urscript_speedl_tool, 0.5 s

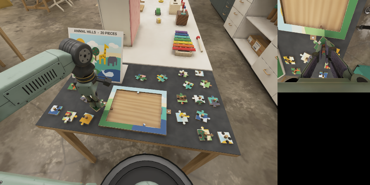R -186 456 340, -1 100 0, 0 0 -100, 8. Base. Camera 529, 0 75 66, 100 0 0

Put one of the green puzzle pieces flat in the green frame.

speedl(in_tool([0.195, 0.082, 0.018, 0.01, -0.01, -0.96]), a=5)
rq_move(255)
set_base([0.000, 0.000, 0.000])
